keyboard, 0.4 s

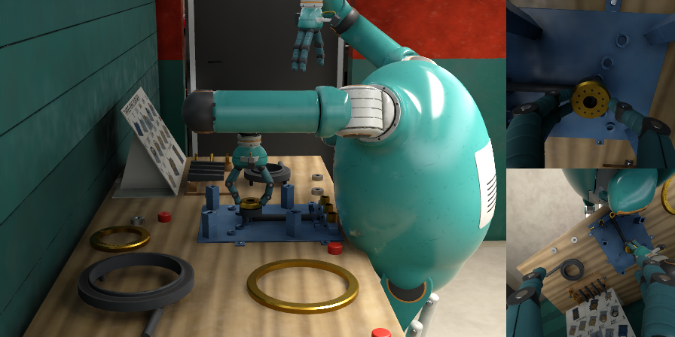R 155 224 1795, 0 100 0, -48 0 -88, 126, tips 0 -75 146, 12 74 147, -12 74 147. L -9 560 1636, 1 100 -1, -100 1 -2, 48, tips 0 33 145, 12 -33 146, -12 -32 146. Base. Camera 628, 0 28 96, 100 0 0

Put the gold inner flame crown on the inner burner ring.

L> f8 x15
